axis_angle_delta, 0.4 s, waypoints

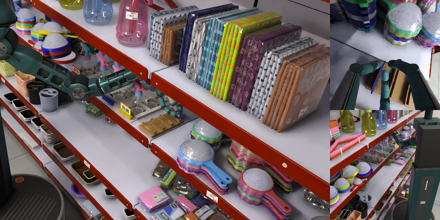R 764 196 424, 63 -23 -74, -53 -83 -19, 18, tips 0 -18 152, 15 9 152, -15 9 152. Base. Camera 940 -1126 1315, -14 82 -56, 96 25 12

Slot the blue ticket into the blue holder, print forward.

position: 0.0 0.0 0.0; gripper: 1.1; thumb: 0.0 0.5 0.1; index: -0.4 -0.2 0.0; middle: 0.3 -0.1 0.0
base: 0.0 0.0 0.0
